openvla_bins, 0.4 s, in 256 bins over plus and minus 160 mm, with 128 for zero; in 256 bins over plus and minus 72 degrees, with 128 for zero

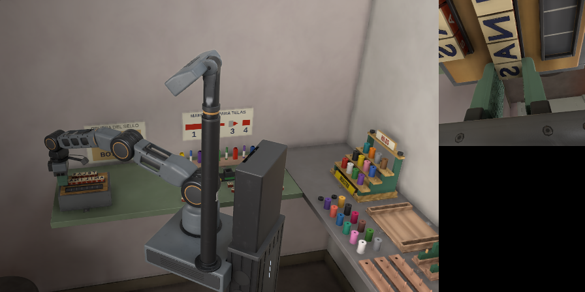R -652 145 1817, -3 89 46, 24 45 -86, 23. Base. Camera 1095, 3 -88 -47

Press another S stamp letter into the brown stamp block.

127 130 129 128 128 128 90 128 128 128
